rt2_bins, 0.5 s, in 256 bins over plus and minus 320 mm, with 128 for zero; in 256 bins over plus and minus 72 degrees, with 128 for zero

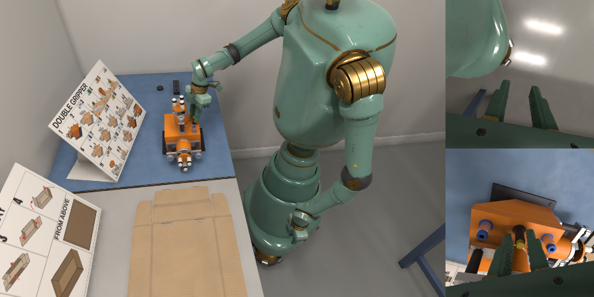R 465 -78 918, 18 11 -98, -49 87 0, 21. L 74 282 483, 0 0 -100, 2 100 0, 30. Base. Camera 512 805 1638, -13 -69 -71, -99 16 3

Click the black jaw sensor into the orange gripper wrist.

0 125 129 144 128 128 128 207 128 128 128 128 128 128 187 128 128 128
